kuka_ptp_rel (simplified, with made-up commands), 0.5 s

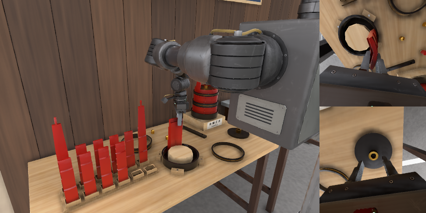R joints 81 49 -124 79 -49 2 -57, 498 -468 76, -1 0 -100, -1 -100 0, 54. L joints 90 -6 -115 68 -67 9 45, 552 1 187, 0 0 -100, 86 -51 0, 16. Torso joints 825. Base. Camera -191 620 631, 78 -52 -35, -56 -83 0

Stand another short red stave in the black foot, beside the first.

R: PTP_REL {A1 -0.01, A2 -0.02, A3 0.00, A4 -0.07, A5 0.01, A6 0.05, A7 -0.04}
L: PTP_REL {A1 -0.07, A2 -0.41, A3 -0.24, A4 -0.30, A5 -0.05, A6 -0.31, A7 0.14}
L: GRIP(35.0)
